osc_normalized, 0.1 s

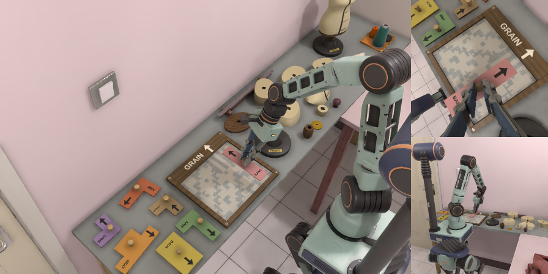R 417 7 105, 14 34 -93, 93 -37 0, 15. Base. Camera -23 750 1284, 40 -48 -78, -76 -65 0

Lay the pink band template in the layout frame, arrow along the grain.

[0.000, 0.000, 0.000, 0.000, 0.000, 0.000, 1.00, 0.011, 0.099, 0.000]
